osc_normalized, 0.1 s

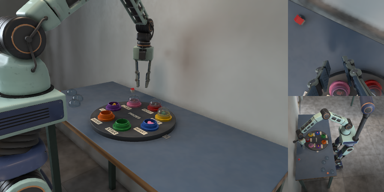R 612 131 96, 0 0 -100, 62 -78 0, 31. Base. Camera -154 -673 412, 66 68 -33, 73 -69 4

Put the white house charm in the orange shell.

[0.053, 0.130, -0.015, -0.008, 0.009, 0.104, 0.54, 0.000, 0.000, 0.000]
